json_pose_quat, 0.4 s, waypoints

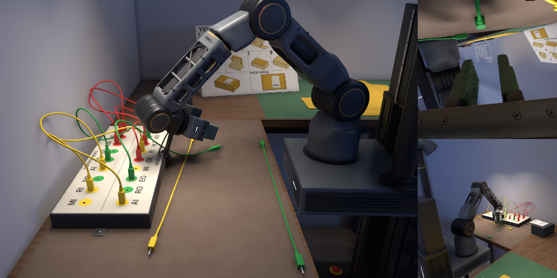R 412 45 68, -65 -61 -45, 68 -73 2, 28. Base. Camera 373 971 442, 4 -92 -40, -100 -4 0
{"arm": {"position": [0.412, 0.045, 0.068], "rotation": [0.199, 0.796, 0.305, -0.483], "gripper": 0.028}, "base": [0.000, 0.000, 0.000]}

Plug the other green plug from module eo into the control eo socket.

{"arm": {"position": [0.398, 0.031, 0.022], "rotation": [0.164, 0.815, 0.254, -0.494]}}
